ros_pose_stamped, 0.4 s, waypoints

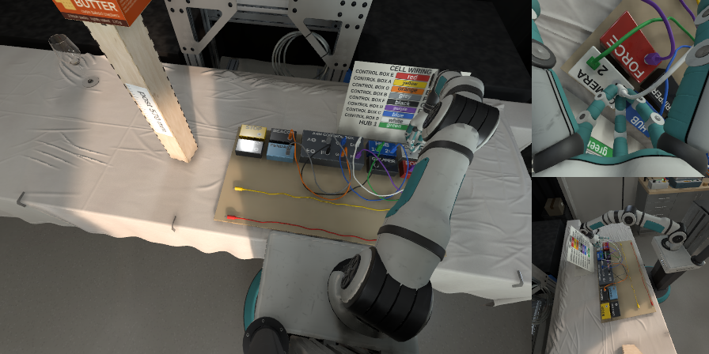R 639 -289 95, -36 -10 -93, 7 99 -13, 83, tips 0 -118 127, 112 -37 129, 5 13 148, -10 14 146, -8 -7 147. Base. Camera 8 196 870, 46 8 -88, 17 -99 0
pose: {position: {x: 0.6392, y: -0.2895, z: 0.0951}, orientation: {x: -0.046, y: -0.981, z: 0.060, w: 0.180}}
gripper: {position: 0.0832}
thumb: {thumb_x: 0.0000, thumb_y: -0.1183, thumb_z: 0.1269}
index: {index_x: 0.1118, index_y: -0.0366, index_z: 0.1290}
middle: {middle_x: 0.0053, middle_y: 0.0128, middle_z: 0.1481}
ring: {ring_x: -0.0097, ring_y: 0.0136, ring_z: 0.1463}
little: {little_x: -0.0082, little_y: -0.0073, little_z: 0.1470}
base: {forward: 0.0000, left: 0.0000, turn_left: 0.000}

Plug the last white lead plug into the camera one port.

pose: {position: {x: 0.6393, y: -0.2890, z: 0.0863}, orientation: {x: -0.045, y: -0.981, z: 0.060, w: 0.179}}
gripper: {position: 0.0687}
thumb: {thumb_x: 0.0000, thumb_y: -0.1183, thumb_z: 0.1266}
index: {index_x: 0.1116, index_y: -0.0365, index_z: 0.1292}
middle: {middle_x: -0.0029, middle_y: 0.0008, middle_z: 0.1402}
ring: {ring_x: -0.0099, ring_y: 0.0134, ring_z: 0.1468}
little: {little_x: 0.0008, little_y: 0.0008, little_z: 0.1405}
base: {forward: 0.0000, left: -0.0001, turn_left: 0.000}
